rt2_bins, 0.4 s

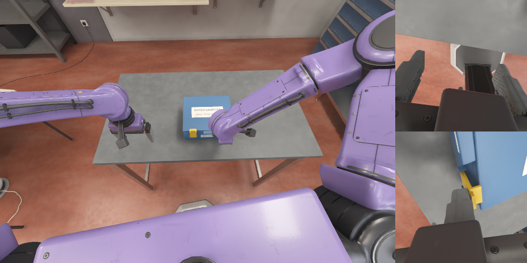R 406 -183 98, 30 -25 -92, 93 -13 34, 0. L 418 162 163, 0 0 -100, -14 -99 0, 94. Base. Head -10 60. Camera 115 -11 675, 49 -9 -87, -17 -98 0

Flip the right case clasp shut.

0 119 105 159 128 128 128 146 128 128 128 128 128 128 0 128 128 128 128 128
